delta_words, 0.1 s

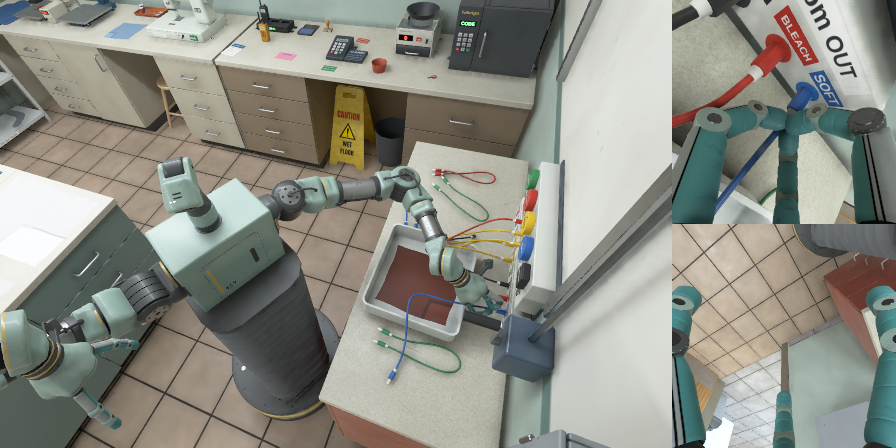R -506 691 169, 0 100 0, 99 0 11, 142, tips 0 -82 147, 71 41 147, -71 41 147. L 381 1028 439, 65 69 -31, 61 -72 -33, 1, tips 0 10 131, 8 0 135, -8 0 135. Base. Camera 1132, -6 79 61, 100 8 0

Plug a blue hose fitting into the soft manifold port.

R right 0 L right 0 tipaway 0 open 13t500510502i508492497m492492498 B500500500
